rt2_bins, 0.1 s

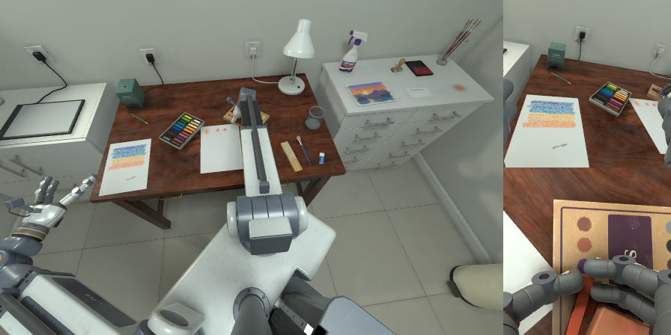R 547 -613 776, 43 -11 -89, 14 -97 19, 2, tips 0 -11 129, 12 6 130, -12 10 130. L 600 85 1038, 59 -79 -17, -78 -61 17, 126, tips 0 75 145, 12 -74 147, -12 -74 147. Camera 2 -53 1575, 30 -39 -87, -79 -61 0

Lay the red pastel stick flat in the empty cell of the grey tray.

0 129 129 134 128 128 128 255 128 128 128 128 128 128 128 128 128 128 128 128 128 128 128 0 128 128 128 128 128 128 128 128 128
